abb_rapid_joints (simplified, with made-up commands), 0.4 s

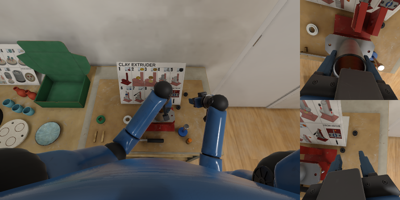R joints 13 -7 114 15 -78 -27, 500 -256 204, 53 14 -84, 25 -97 0, 48. L joints -39 13 100 -2 -110 39, 427 -51 218, 6 0 -100, 2 -100 0, 71. Torso joints 833. Base. Camera 97 -1 940, 48 1 -88, 1 -100 0
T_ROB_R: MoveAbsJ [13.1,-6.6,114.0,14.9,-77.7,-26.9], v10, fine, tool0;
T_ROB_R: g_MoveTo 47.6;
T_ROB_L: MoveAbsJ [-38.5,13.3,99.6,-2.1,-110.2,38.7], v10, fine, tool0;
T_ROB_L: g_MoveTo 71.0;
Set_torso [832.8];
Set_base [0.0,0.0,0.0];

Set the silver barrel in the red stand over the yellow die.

T_ROB_R: MoveAbsJ [13.2,-6.6,114.0,15.1,-77.7,-27.0], v10, fine, tool0;
T_ROB_L: MoveAbsJ [-39.0,14.3,97.5,-2.0,-109.5,38.3], v30, fine, tool0;
T_ROB_L: g_MoveTo 61.1;
Set_base [0.0,-0.1,0.0];
